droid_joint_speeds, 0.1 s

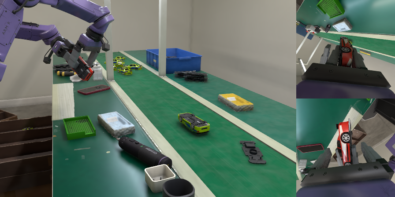R joints 154 9 -5 84 52 -98 -69, 520 -233 208, -11 49 -86, -99 5 15, 94. L joints 118 -3 62 62 16 -55 -34, 518 -224 201, -13 -83 -55, 95 5 -30, 38. Torso joints 566. Camera -355 -985 419, 85 43 -31, 45 -89 -1

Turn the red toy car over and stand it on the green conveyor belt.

[0.10, 0.16, -0.03, 0.21, 0.05, 0.26, -0.27, 0.00, -0.20, 0.11, 0.34, 0.05, -0.56, 0.02, -1.71, 1.00, 0.000]
